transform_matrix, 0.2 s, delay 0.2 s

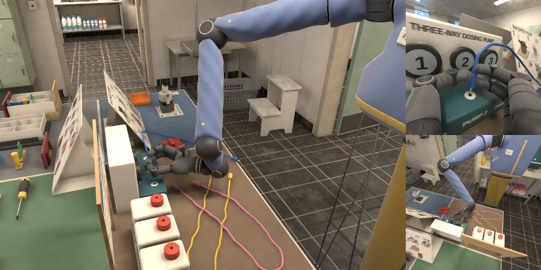R 809 -409 111, 87 -50 -1, -50 -86 9, 6, tips 0 -16 158, 15 12 161, -15 14 161. Base. Camera 900 581 764, -26 -83 -49, -96 29 0
matrix: 0.050 -0.495 0.867 0.809 0.076 -0.864 -0.497 -0.409 0.996 0.090 -0.005 0.111; gripper: 0.006; thumb: 0.000 -0.016 0.158; index: 0.015 0.012 0.161; middle: -0.015 0.014 0.161
base: 0.000 0.000 0.000

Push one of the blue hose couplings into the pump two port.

matrix: 0.056 -0.495 0.867 0.808 0.079 -0.864 -0.498 -0.409 0.995 0.096 -0.009 0.100; gripper: 0.000; thumb: 0.000 -0.004 0.152; index: 0.015 -0.001 0.154; middle: -0.015 0.002 0.154
